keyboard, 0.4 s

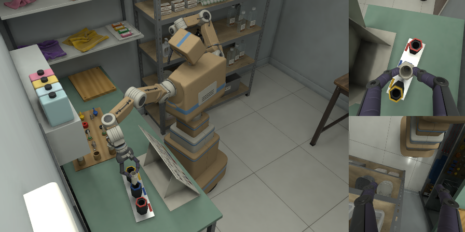R 0 1162 1891, 0 100 0, -68 0 -73, 126, tips 0 -74 146, 0 74 147. L -216 1202 874, 29 92 -28, -70 0 -72, 24, tips 0 18 145, 0 -22 146. Base. Camera 1400, 0 68 73, 100 1 0

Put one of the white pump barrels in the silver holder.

L> d2 f4 w2 q2 x15
